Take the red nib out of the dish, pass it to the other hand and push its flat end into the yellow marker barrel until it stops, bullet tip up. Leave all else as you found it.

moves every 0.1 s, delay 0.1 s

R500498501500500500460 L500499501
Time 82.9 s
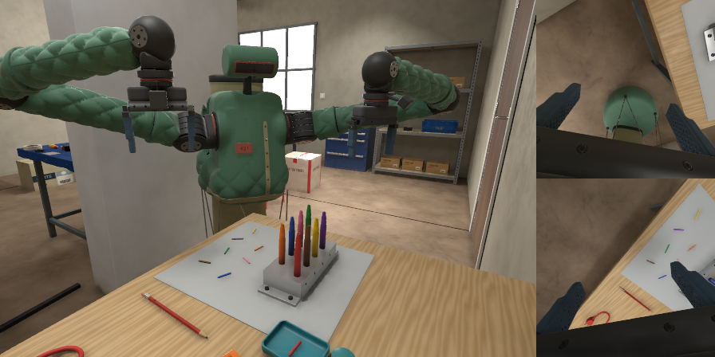C516 R443532408500600500594500534110e327496452 L570542447500600500406500466110e660504534

R504500498500502500460
R509504493500506500460
R516509486500510500460
R522513479500515500470
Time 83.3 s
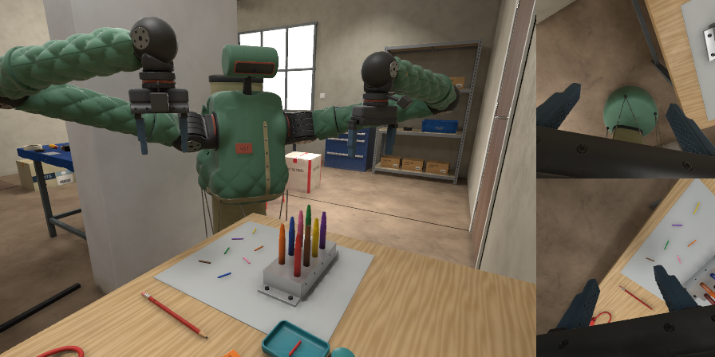C516 R446533405500600500596500528060e328496450 L570542447500600500406500466110e660504534

R526516474500518500500e528490477
R526517473499518500500e531489477
R527516473499518500500e531491477
R527516473499519500500e533494476
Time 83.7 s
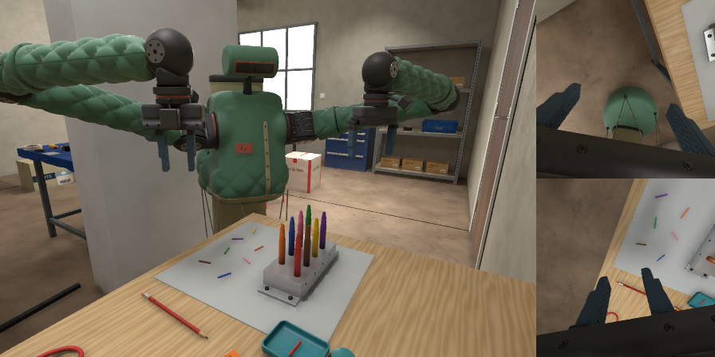C516 R456541394500600500600500503040e338492442 L570542447500600500406500466110e660504534

R527517473499519500500e534496476
R527517472499519500500e534496477
R527517472499519500500e535497477
R527516472499519499500e536498478
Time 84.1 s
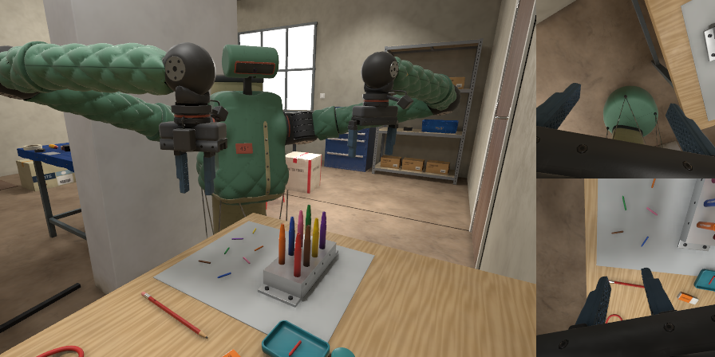C516 R468549382499600500597501475040e351489434 L570542447500600500406500466110e660504534

R527517473500519499500
R527517472500520500500
R527517472499519500500
R528517472499519500500e540503480
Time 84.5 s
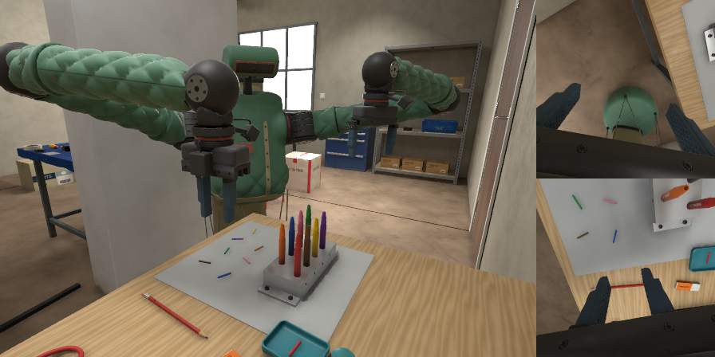C516 R480556369500600501586501448040e364489426 L570542447500600500406500466110e660504534

R527517473499519499500e541503481
R527516472499519500500
R526517472499519500500
R526517473499519500500
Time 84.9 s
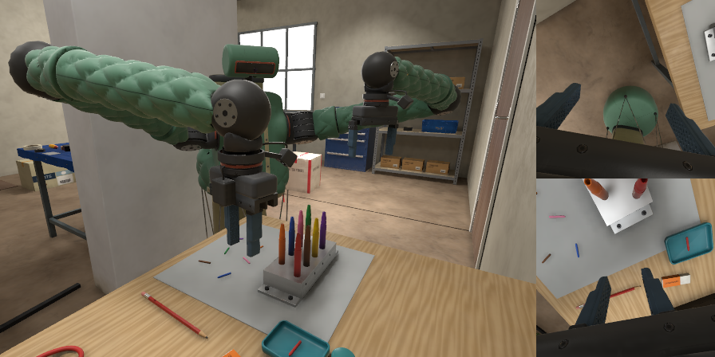C516 R492564357499600501568501427040e380489419 L570542447500600500406500466110e660504534

R526517472499519499500
R527516471499519499500e545512485
R526517472499519500500
R525515474499518500500
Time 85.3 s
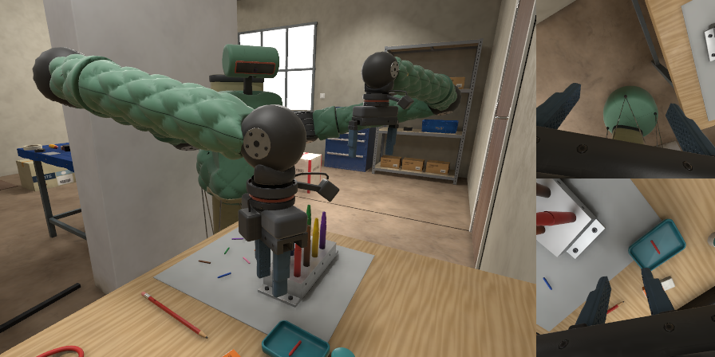C516 R503572345500600501544501410040e396493413 L570542447500600500406500466110e660504534

R520513479499515500500
R514509484499511500500
R507504491499506499500
R502500497
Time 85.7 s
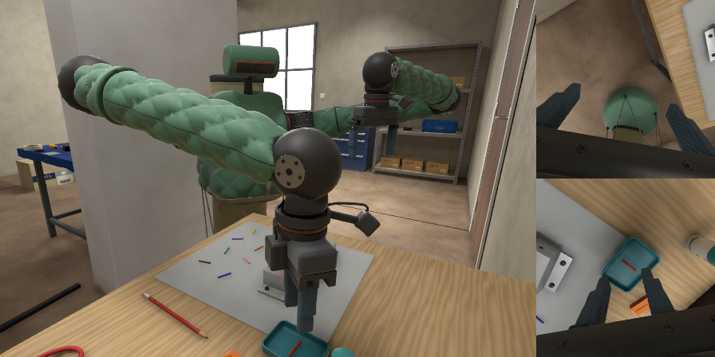C516 R512578336499600500526500403040e409497410 L571542447500600500406500466110e660504534

hold
R499498501500500500500
hold
hold
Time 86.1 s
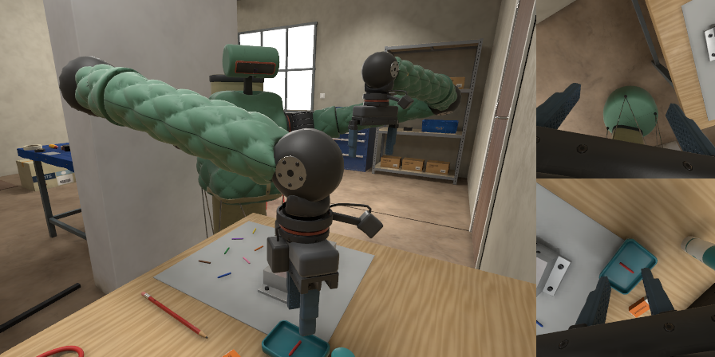C516 R512578336500600500525500403040e410497409 L570542448500600500406500466110e660504534

hold
hold
R497498501
R497497501
hold
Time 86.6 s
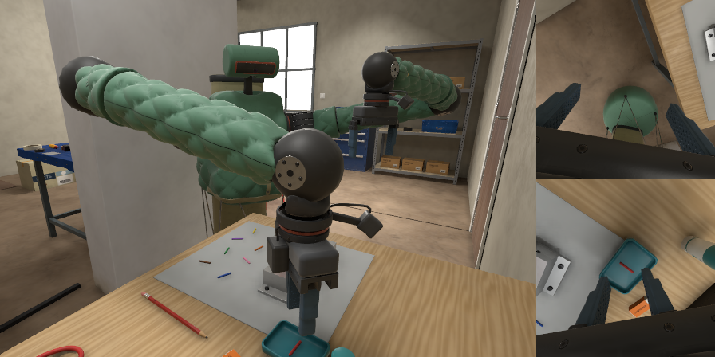C516 R512578336500600500525500403040e410497409 L570542447500600500406500466110e660504534

hold
R499499501
R498499501500501500500
R498499501500510500500
R499498501500523500500e511500499
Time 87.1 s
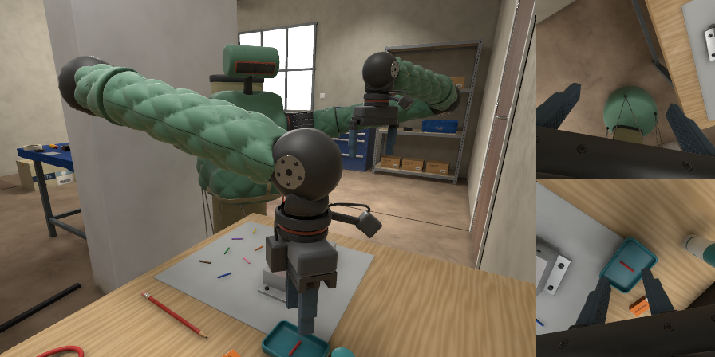C516 R511578336500600500522500403040e410497409 L570542447500600500406500466110e660504534

R499498501500535500500
R500497501500545500500
R499499501500549500500e514496501
R499499501500551500500
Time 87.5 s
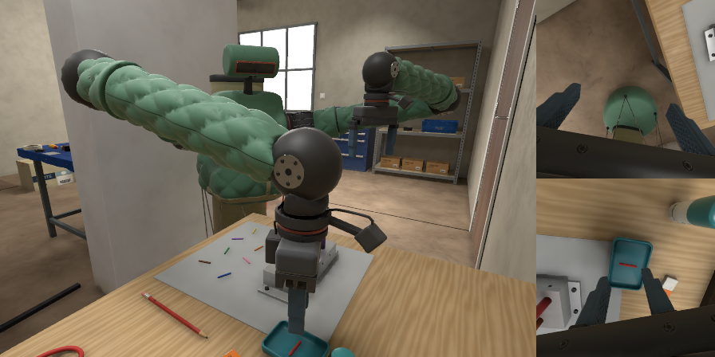C516 R512578336500600500468500405040e411494410 L570542448500600500406500466110e660504534

R499498500500551500500
R499498500499551500500e515494501
R499498501499550500500
R499498501500550500500
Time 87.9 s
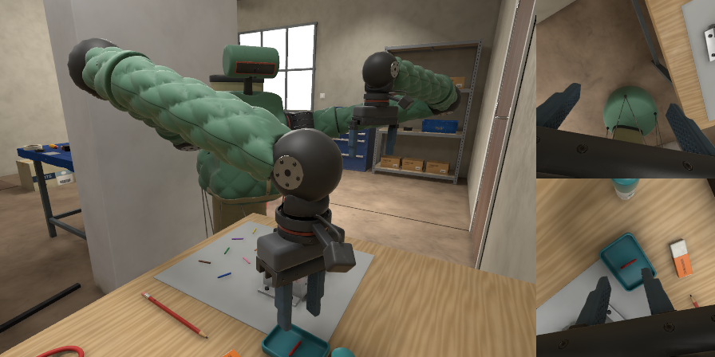C516 R511578336500600500411500454040e414489412 L570542447500600500406500466110e660504534

R498499501500547500500e507509496
R498499500500542500478e500521492
R498501501500530500500e499523492
R499503502500517500500
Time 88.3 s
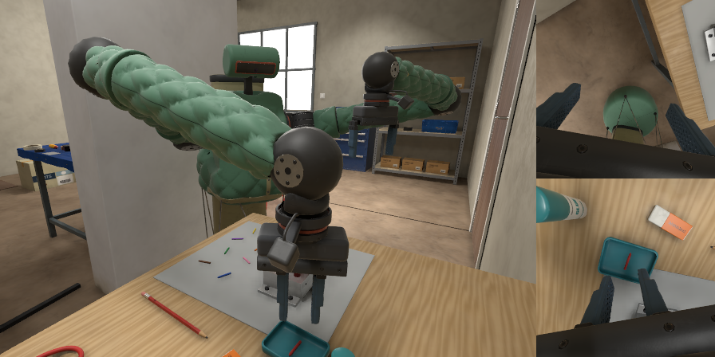C516 R511578336500600500402500517022e414488412 L571542448500600500406500466110e660504534

R500504503500511500500e503519493
R500507503500513500500e504519493
R499510502500515500500
R500509502500516500500
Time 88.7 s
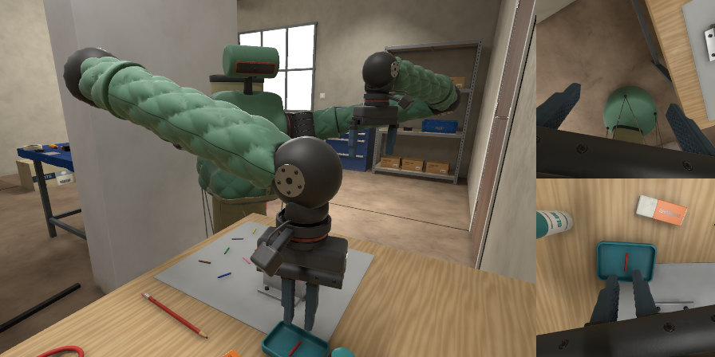C516 R512581337500600500407500537018e412493411 L571542448500600500406500466110e660504534

R499508503500515500500 L499498501
R499508503500515500500
R499506503500512499500
R500504502500508499500
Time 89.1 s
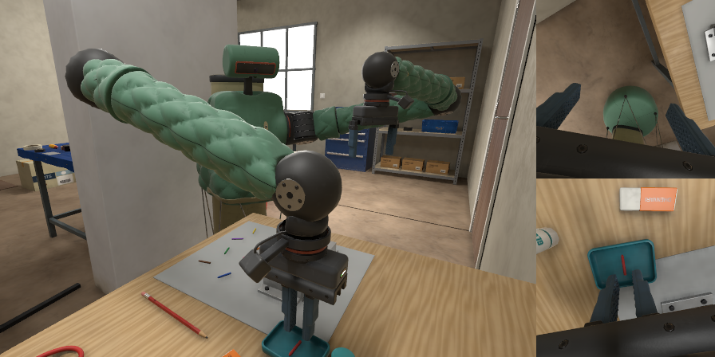C516 R512585338500600500418499557018e413494410 L571542448500600500406500466110e660504534

R499502501500505500500
hold
hold
hold
R499504500499500500493
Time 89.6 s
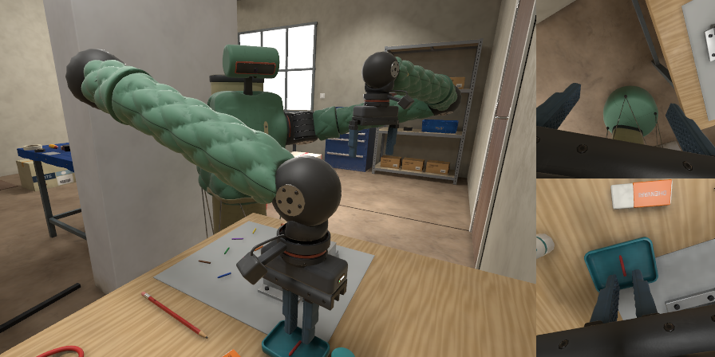C516 R512586338500600500421500562018e413494410 L571542448500600500406500466110e660504534

R499510500499501500500
R499511501
R499507501e505517494
R499503501
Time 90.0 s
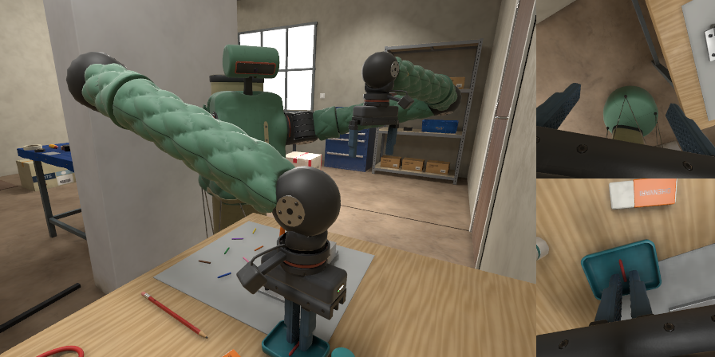C516 R512590338500600500422500562011e414495410 L571542448500600500406500466110e660504534

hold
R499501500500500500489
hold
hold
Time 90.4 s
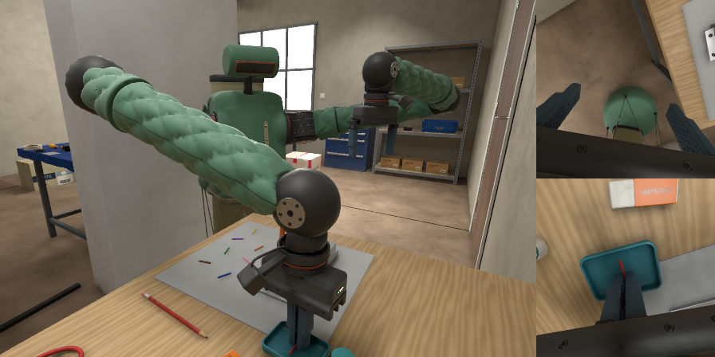C516 R512591338500600500422500562003e413497409 L571542448500600500406500466110e660504534

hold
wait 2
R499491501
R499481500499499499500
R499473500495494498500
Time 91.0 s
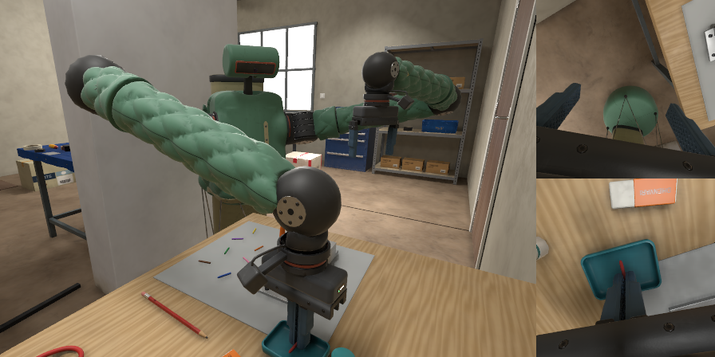C516 R512589338500600500422500562003e413497409 L571542447500600500406500466110e660504534

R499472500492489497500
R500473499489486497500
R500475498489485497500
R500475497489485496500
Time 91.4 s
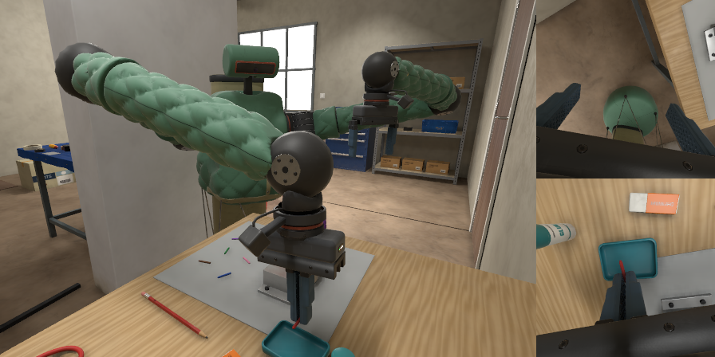C516 R513578337505599488413510548003e408491412 L571542448500600500406500466110e660504534

R501475498489485496500
R501476500489485496500
R501476502488485496500
R501478504488485496500
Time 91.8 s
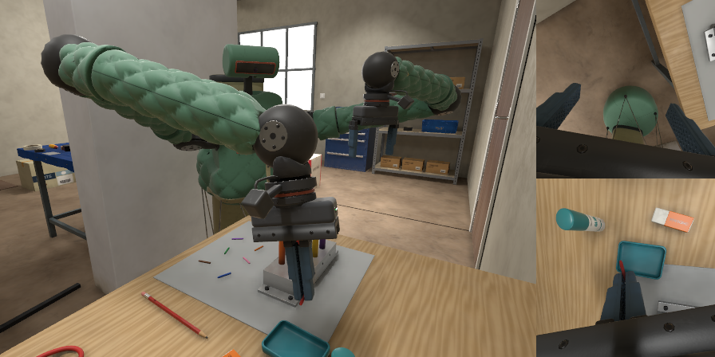C516 R513568336514595474405521525003e400487414 L571542448500600500406500466110e660504534

R501482506489485497500e488498504
R502484508489485497500
R503485511489485496500
R503488513489485496500
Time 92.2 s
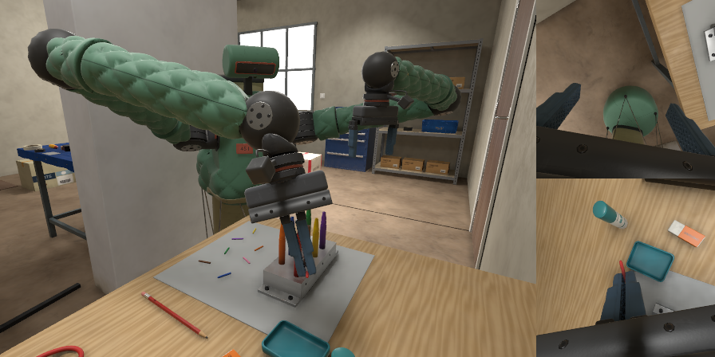C516 R514561339526589463404528499003e392484418 L571542448500600500406500466110e660504534

R502489515489485496500
R503492518489484496500
R503493520489485496500
R504496523489485496500e485507502
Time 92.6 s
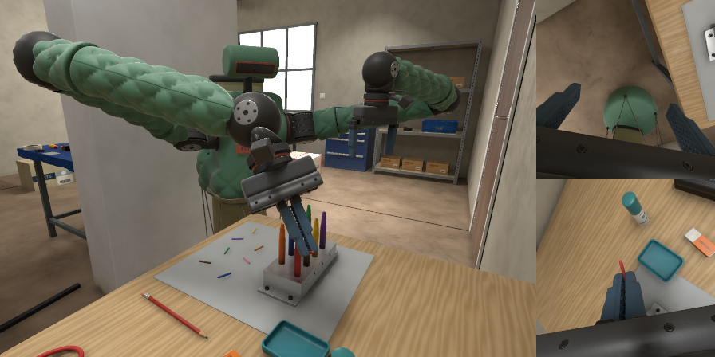C516 R516557345540580456409531473003e382484420 L570542448500600500406500466110e660504534

R504497523489485496500 L498499499499500500460
R504497524488484496500 L494499492498502501460
R504497524489485497500 L488498484496504503460
R504497524489485497500 L481498472493506505460
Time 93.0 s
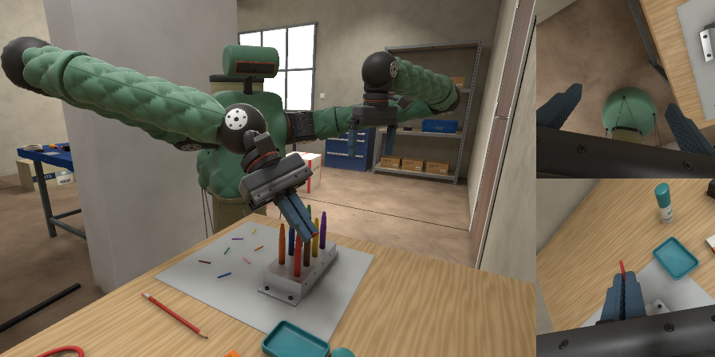C516 R518556355554570454419528448003e373487423 L569542445499600498405498468095e660504533

R504497525489485496500e488511501 L476497463491508507460
R504497524489485496500e488510502 L472497458490510508460
R504497525489485496500e490511501 L470497456489510508472e487508469
R504497526489485496500 L469497455488510508500e486511468
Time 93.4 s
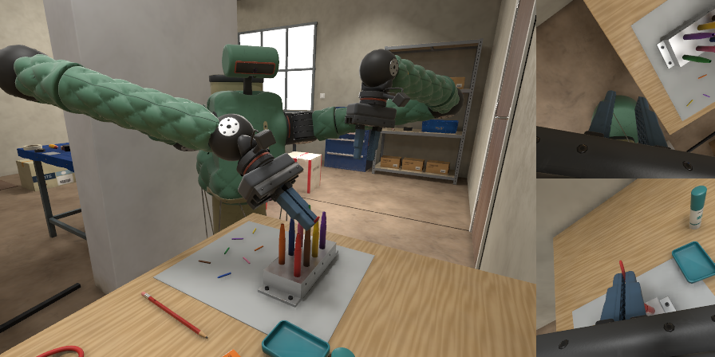C516 R520555365567560456434522428003e366490424 L559542429488598487403485481018e656506523

R504496527489484496500 L469495454488510508500e486513468
R504497526489484497500 L470496455488510509500e485514469
R504497526489485497500 L471495456488510509500
R504497526489485496500 L470496456488511509500
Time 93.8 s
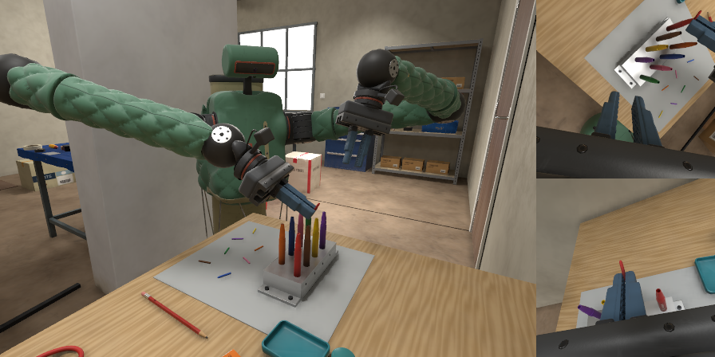C516 R521554376579550464453511412003e360494426 L546540409473593474404472498018e651510511

R504497525490486496500 L469496455488511509500
R503498519493489497500 L470496456488510508500e481519469
R502498514495493498500 L472498459489509508500e481519471
R501498508497496499500 L475506471491507506500
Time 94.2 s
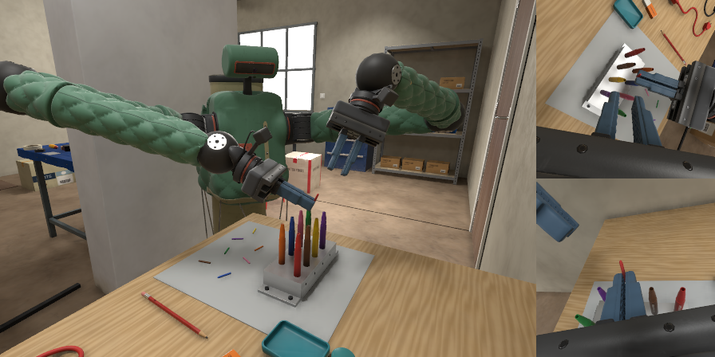C516 R522554384587541473470501405003e356498427 L533539390458584465409463519018e644516499

R501498504 L480516486494504504500
L486519496
L492515502
L496508503
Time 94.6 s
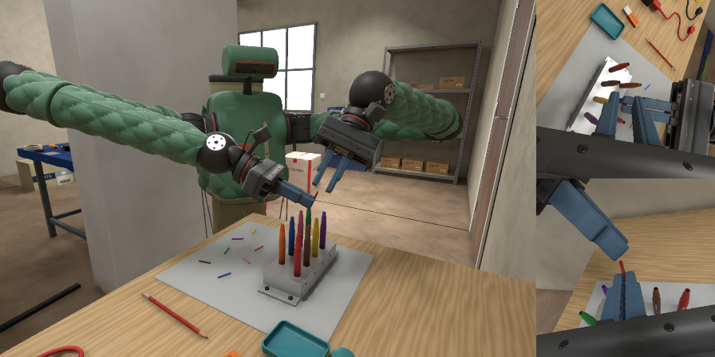C516 R523554386588540474472500404003e355498428 L525546383452579462412460526018e640523492

hold
R501499501
L501498501
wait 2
R501499502 L501498502
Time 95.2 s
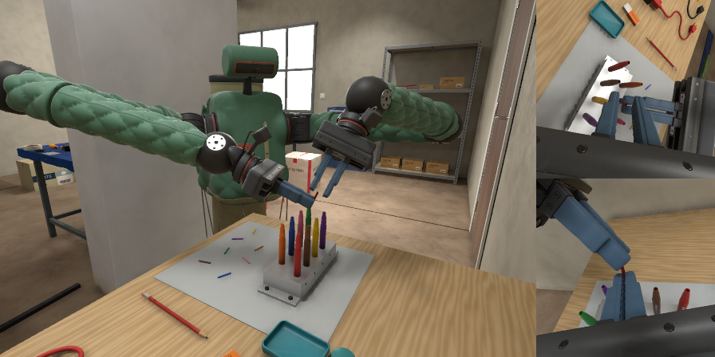C516 R523554385588540474472500404003e355498427 L525548384452579462412460526018e640524492

R503499502 L501497502
R504499502 L501497502
hold
hold
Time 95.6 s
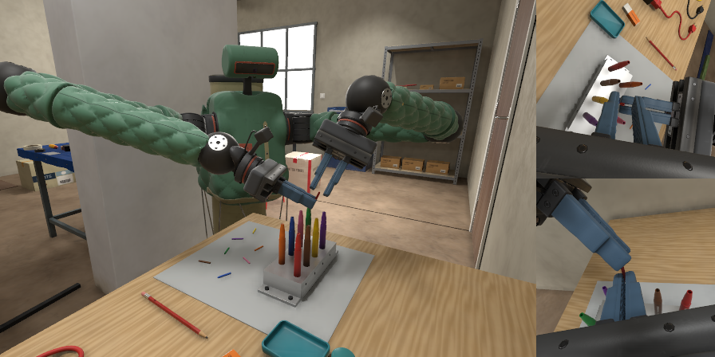C516 R523554386588540474472500404003e356498427 L525547384452579462412460526018e640524492

hold
L501500502
L501502502500500500482
hold
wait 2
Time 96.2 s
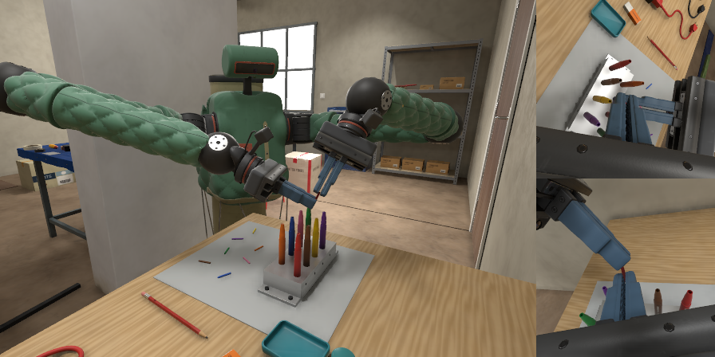C516 R523554386588541474472500404003e356498427 L525548384452579462412460526003e640525493

hold
hold
R501498502500500500513
hold
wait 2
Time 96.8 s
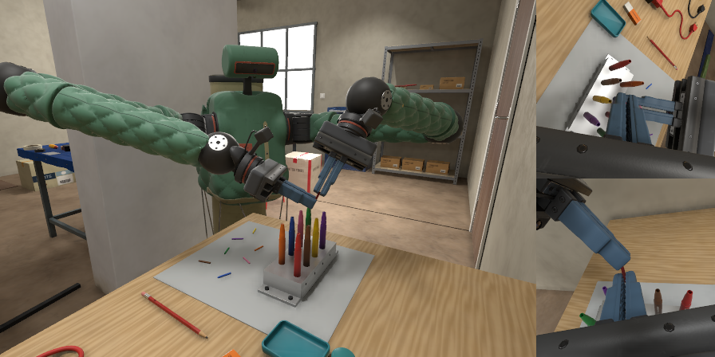C516 R523554386588540474472500404013e356498427 L525548384452579462412460526003e640525493

R496498503499500500534 L501499501
R487496505
R476493509e488483514 L500499501499500498500
R467491513e482473522 L499499502498500494500
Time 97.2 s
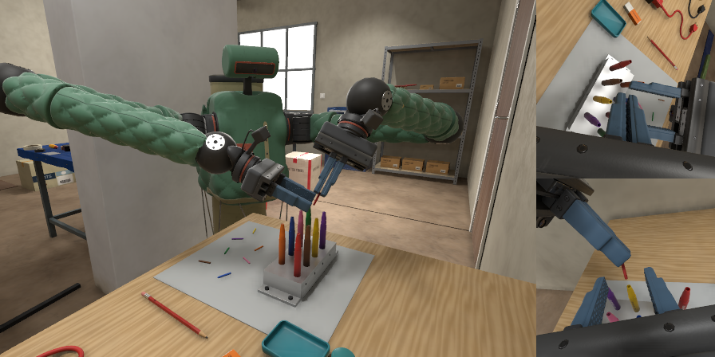C516 R521553386588540474472499404050e353499429 L525548384452579462412460526003e640525492

R466491512e483474523 L500501502497500490500
R473493510e488477519 L500503502496500486500
R485496506501500501500e497481511 L501504501495500483500
R495498503 L501504501494500482500
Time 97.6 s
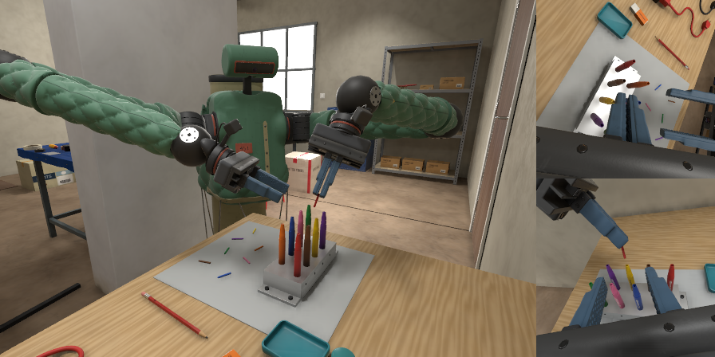C516 R507550391588540474472499404050e343490439 L525549384463583459408473527003e638520491

R500499501 L500503501495500484500
L500501502496499488500e487483491
L500501502498500492500
L500501502499500496500
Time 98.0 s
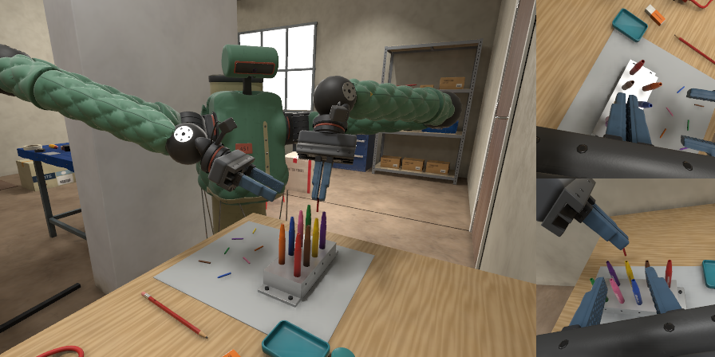C516 R506550391588541474472500404050e343487441 L525551384483586453404497528003e633511488

L501502502
hold
hold
R500499502
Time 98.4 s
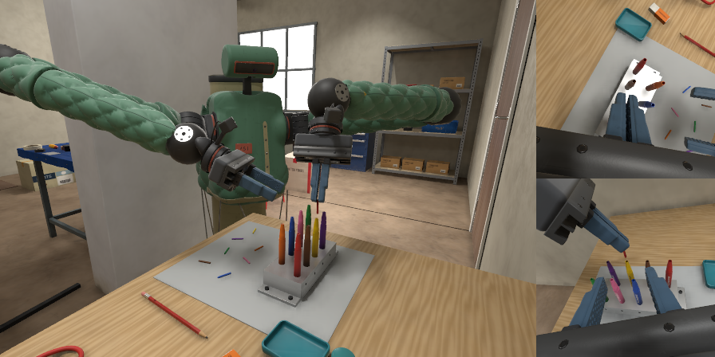C516 R506550391588541474472500404050e343487441 L525552384486587452404500528003e632509488

hold
hold
L500498501
L499498502
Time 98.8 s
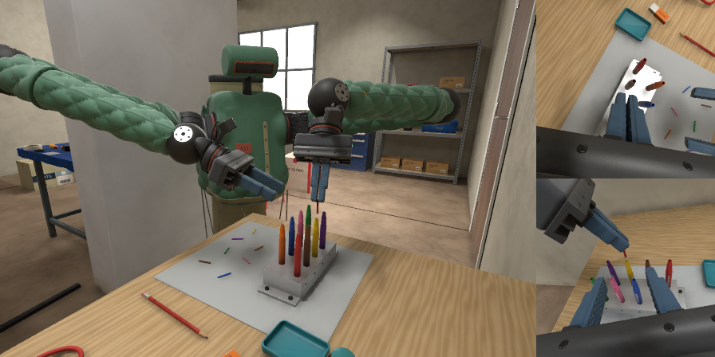C516 R506550391588541474472500404050e343487441 L525552384486587452404500528003e632509488

hold
hold
hold
L501501501
L501504501
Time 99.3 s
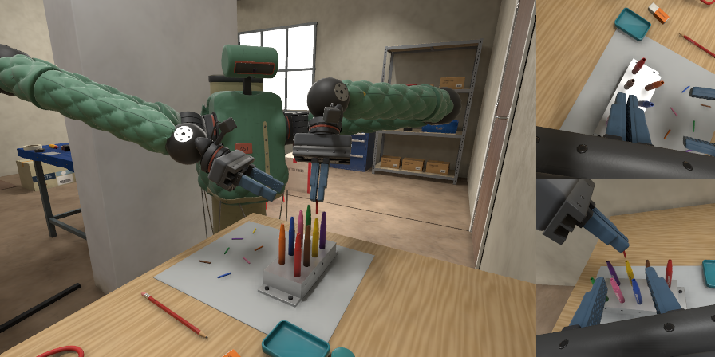C516 R506550391588541474472500404050e343487441 L524552385486587452404500528003e632509487

L501505501
L501505501
L501505501
L501504501
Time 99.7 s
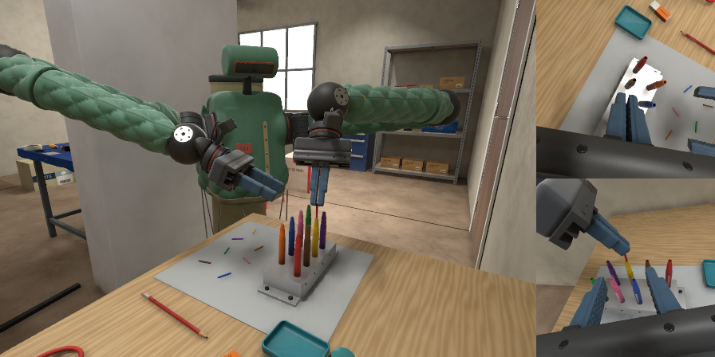C516 R506550391588541474472500404050e343487441 L524555385486587452404500528003e633511487

hold
L500499502
hold
hold
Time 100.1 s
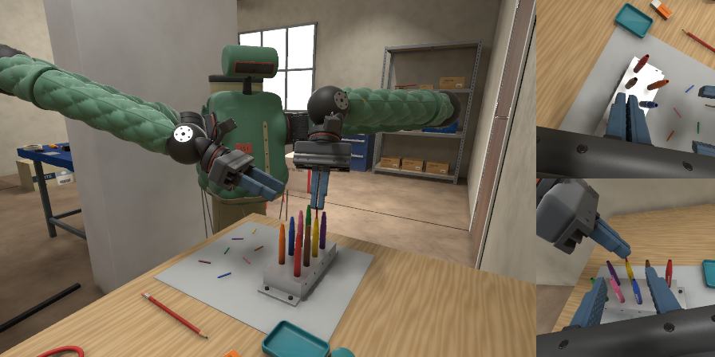C516 R506550391588541474472500404050e343487441 L524556385486587452404500528003e633512487

hold
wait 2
R501498501
L500499501
hold
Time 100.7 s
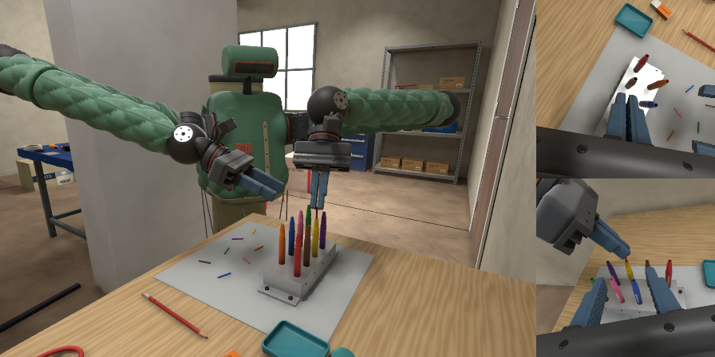C516 R506550391588541474472500404050e343487441 L524556385486587452404500528003e633512487

hold
L500501502
L500504502
R501499502 L500506501
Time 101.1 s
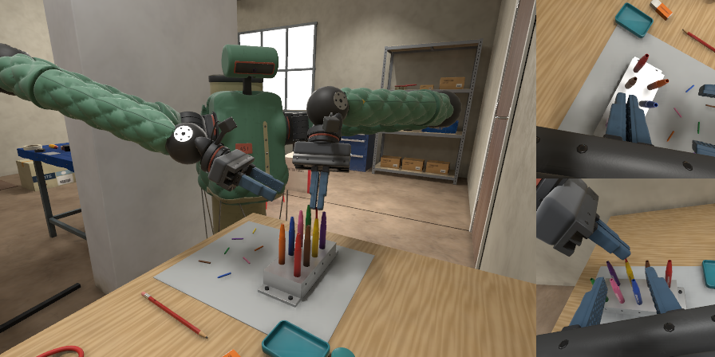C516 R506550391588541474472500404050e343487441 L524556385486586452404500528003e633512487

L500509501
L500510501
L500509501
L500509502
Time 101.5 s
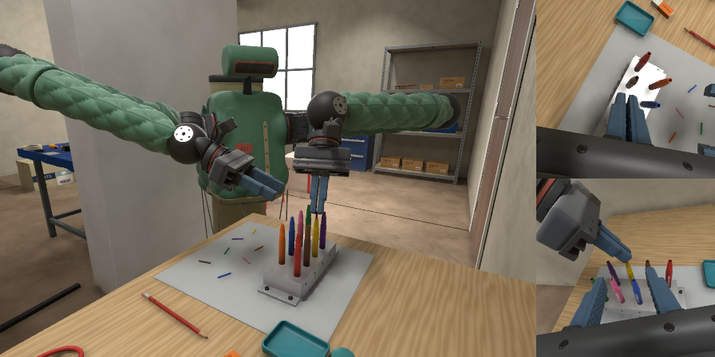C516 R506550391588541474472500404050e343487441 L524559385486586451404500528003e633513487

L500509502
hold
L499505501
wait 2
L499502501
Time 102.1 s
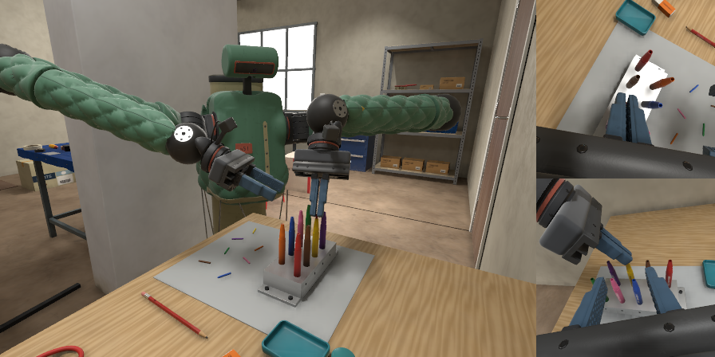C516 R506550391588541474472500404050e343487441 L524560385486586451404501528003e633514487

L500499501
hold
hold
L499498502
hold
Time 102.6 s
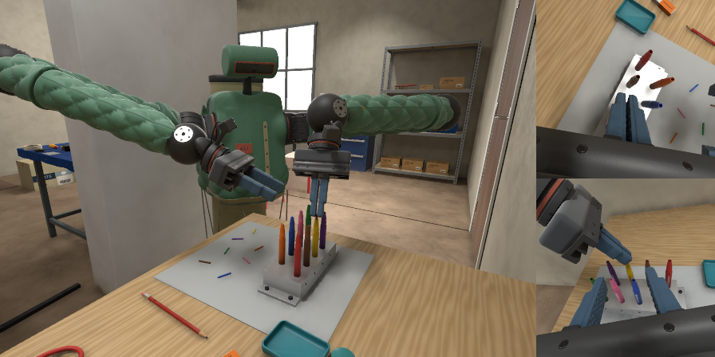C516 R506550391588541474472500404050e343487441 L524560385486587452404500528003e633514487

L499498502500500501515
hold
hold
hold
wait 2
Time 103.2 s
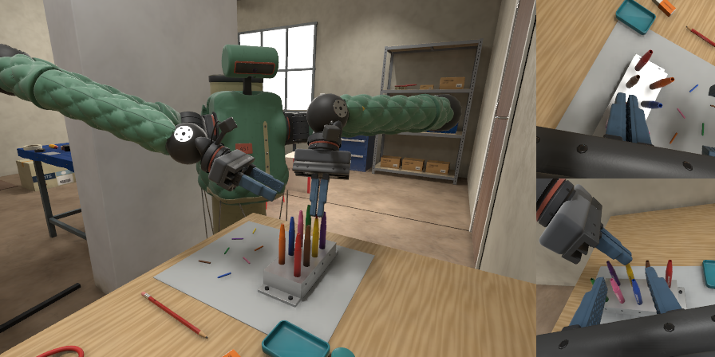C516 R506550391588541474472500404050e343487441 L524560385486587452404500528008e633514487

L501498501500500500532
L502493503
L502485506e501495502
L503475510e502488505
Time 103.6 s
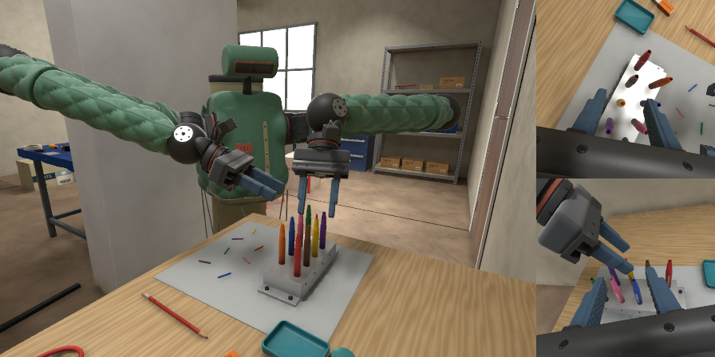C516 R506550391588541474472500404050e343487441 L524559385486587452404500528050e633514487

L504468512
L504465513
L503468512
L503474509
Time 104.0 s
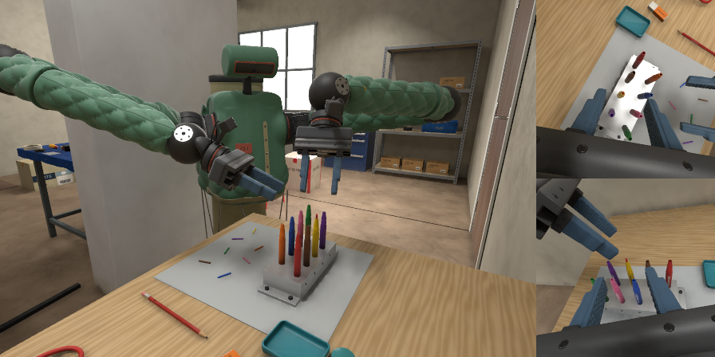C516 R506550391588541474472500404050e343487441 L525547389486587452404500528050e635507490

L503482507
L502490504
hold
hold
